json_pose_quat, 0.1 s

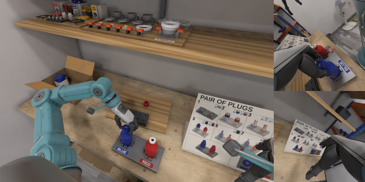R 492 -75 342, 9 11 -99, 99 6 10, 96, tips 15 -12 123, 21 106 124, 4 106 125. L 351 287 149, 0 0 -100, -54 84 0, 36, tips 15 -19 124, 22 -70 126, 4 -70 126. Base. Camera 202 -31 668, 42 64 -65, 84 -55 0
{"right": {"position": [0.492, -0.075, 0.342], "rotation": [0.007, -0.681, -0.728, -0.072], "gripper": 0.096, "thumb": [0.015, -0.012, 0.123], "index": [0.021, 0.106, 0.124], "middle": [0.004, 0.106, 0.125]}, "left": {"position": [0.351, 0.287, 0.149], "rotation": [0.001, -0.280, 0.960, -0.001], "gripper": 0.036, "thumb": [0.015, -0.019, 0.124], "index": [0.022, -0.070, 0.126], "middle": [0.004, -0.070, 0.126]}, "base": [0.000, 0.000, 0.000]}

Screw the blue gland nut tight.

{"right": {"position": [0.491, -0.075, 0.342]}, "left": {"position": [0.350, 0.287, 0.149], "rotation": [0.000, -0.279, 0.960, -0.001], "gripper": 0.020, "thumb": [0.016, -0.025, 0.124], "index": [0.021, -0.065, 0.125], "middle": [0.004, -0.068, 0.125]}}
